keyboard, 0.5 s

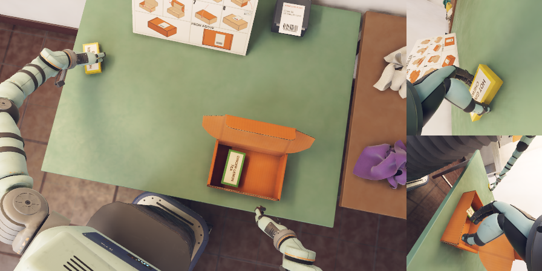R 197 1239 -22, 23 89 38, -86 0 52, 34, tips 13 16 104, 18 62 106, 4 63 105. L -402 1366 534, -6 90 43, -99 0 -14, 54, tips 13 -4 105, 18 -70 106, 3 -70 105. Base. Camera 2160, 0 98 18, 100 0 0

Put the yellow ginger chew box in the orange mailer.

L> a1 x18 thumb 1 -18 -3 index -1 13 -3 middle 0 9 -2
